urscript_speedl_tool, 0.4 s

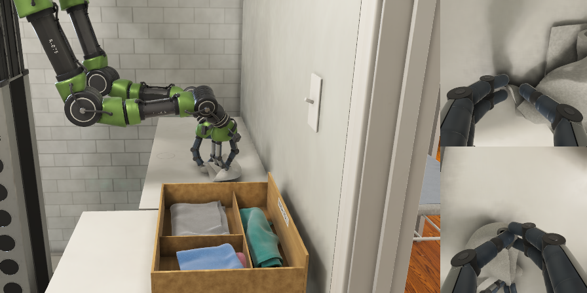R 22 528 1362, 3 100 2, -81 4 -59, 0, tips 0 -7 144, 12 1 146, -12 2 146. L -49 581 1527, -10 97 -20, 92 1 -39, 14, tips 0 16 145, 12 -15 147, -12 -15 146. Base. Camera 602, 0 32 95, 100 -1 0

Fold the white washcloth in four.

speedl(in_tool([0.000, 0.000, 0.000, 0.00, 0.00, 0.00]), a=5) # right
rq_move(255) # right
set_thumb([0.000, 0.000, 0.000]) # right
set_index([0.000, 0.000, 0.000]) # right
set_middle([0.000, 0.000, 0.000]) # right
speedl(in_tool([-0.006, 0.004, 0.000, 0.04, -0.01, 0.01]), a=5) # left
rq_move(253) # left
set_thumb([0.000, -0.018, 0.001]) # left
set_index([0.000, 0.019, 0.001]) # left
set_middle([0.000, 0.018, 0.000]) # left
set_base([0.000, 0.000, 0.000])
